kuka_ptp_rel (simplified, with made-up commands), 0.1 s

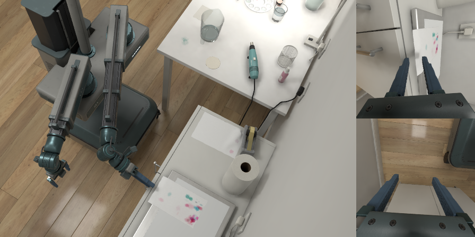R joints 70 12 12 0 -90 -70, 197 -570 717, 0 0 -100, 0 100 0, 80. L joints -61 136 142 -56 -66 -16, 582 -424 835, 86 0 -51, 51 0 86, 30. Torso joints 467. Camera 811 -786 2423, -16 40 -90, 87 49 6

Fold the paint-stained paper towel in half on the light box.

L: PTP_REL {A1 0.71, A2 3.0, A3 2.9, A4 0.80, A5 0.27, A6 -0.97}
